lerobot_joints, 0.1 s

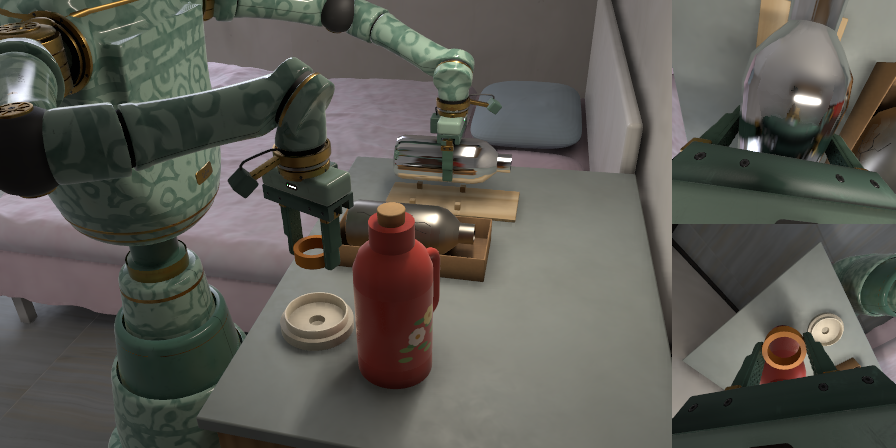R joints 92 57 -89 101 123 -108 12, 470 -302 266, 1 1 -100, -92 40 -1, 52. L joints 79 38 -97 59 -116 82 -2, 560 337 94, 0 0 -100, -1 -100 0, 98. Torso joints 402. Base. Camera 736 -975 729, -28 81 -51, 95 29 -7
{"right_j1.pos": 92.4, "right_j2.pos": 56.8, "right_j3.pos": -89.0, "right_j4.pos": 101.5, "right_j5.pos": 123.2, "right_j6.pos": -107.6, "right_j7.pos": 12.5, "right_grip.pos": 48, "left_j1.pos": 78.5, "left_j2.pos": 38.0, "left_j3.pos": -97.4, "left_j4.pos": 59.1, "left_j5.pos": -115.7, "left_j6.pos": 81.6, "left_j7.pos": -1.9, "left_grip.pos": 89, "t1.pos": 402.1, "forward.pos": 0.0, "left.pos": 0.0, "turn_left.pos": 0.0}

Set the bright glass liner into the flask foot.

{"right_j1.pos": 92.4, "right_j2.pos": 56.9, "right_j3.pos": -89.0, "right_j4.pos": 101.6, "right_j5.pos": 123.2, "right_j6.pos": -107.6, "right_j7.pos": 12.5, "right_grip.pos": 45, "left_j1.pos": 79.4, "left_j2.pos": 38.5, "left_j3.pos": -97.6, "left_j4.pos": 59.9, "left_j5.pos": -115.7, "left_j6.pos": 82.7, "left_j7.pos": -2.0, "left_grip.pos": 83, "t1.pos": 402.1, "forward.pos": 0.0, "left.pos": 0.0, "turn_left.pos": 0.0}
